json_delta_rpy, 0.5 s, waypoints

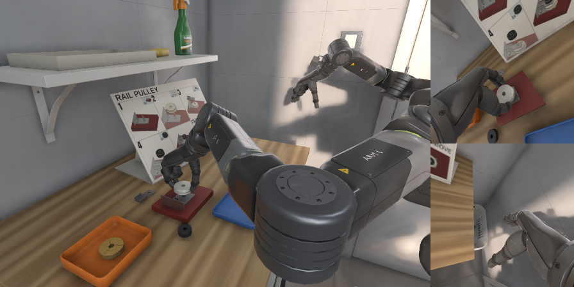R 566 -85 184, 0 0 -100, 100 0 0, 96, tips 15 -12 123, 21 106 124, 4 106 125, -13 107 122, -28 104 102. L 434 521 61, 0 0 -100, -85 -52 0, 43, tips 15 -18 124, 24 -76 125, 6 -76 125, -11 -42 56, -22 -42 51. Base. Camera -93 742 419, 79 -48 -39, -52 -86 0

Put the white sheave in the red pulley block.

{"left": {"position": {"x": 0.7, "y": 0.6, "z": -21.9}, "grip": 0.30, "thumb": {"thumb_x": 2.0, "thumb_y": -15.0, "thumb_z": -3.0}, "index": {"index_x": -0.9, "index_y": 7.3, "index_z": -1.0}, "middle": {"middle_x": 0.0, "middle_y": 7.3, "middle_z": -1.4}, "ring": {"ring_x": -0.2, "ring_y": -0.2, "ring_z": -0.1}, "little": {"little_x": 0.4, "little_y": 0.0, "little_z": -0.2}}}
